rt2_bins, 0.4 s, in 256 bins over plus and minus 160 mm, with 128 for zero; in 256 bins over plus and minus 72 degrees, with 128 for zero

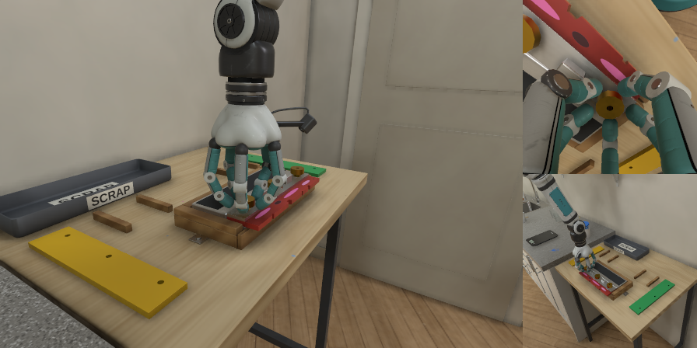R 503 -149 64, 0 0 -100, 49 87 0, 36, tips 0 -26 146, 25 -8 146, 15 21 146, -15 21 147, -25 -8 147. Base. Camera 396 293 258, 17 -93 -32, -98 -19 3

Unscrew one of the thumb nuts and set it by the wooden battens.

0 128 128 128 128 128 47 197 128 128 128 128 128 128 128 128 128 128 128 128 128 128 128 128 128 128
